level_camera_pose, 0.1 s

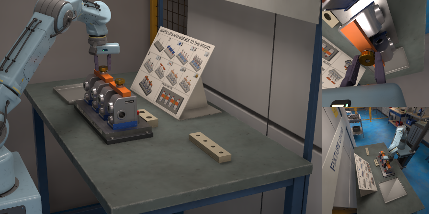R -228 524 1910, 0 100 0, -99 0 -15, 33. Base. Camera 707, 0 33 94, 100 0 0
R443631727500600500401500485033 B500500500

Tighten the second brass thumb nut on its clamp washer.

R444631730500600501405500532001
